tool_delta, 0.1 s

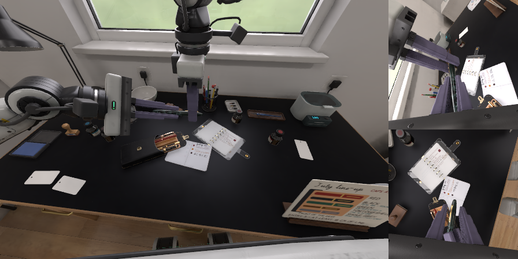R -2 254 294, -1 100 0, -10 -1 -99, 28. L -62 250 292, 80 46 39, -7 71 -70, 12. Base. Camera 483, 0 74 67, 100 0 0

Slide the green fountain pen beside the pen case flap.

R501500501501501499472 L501500500500500500488
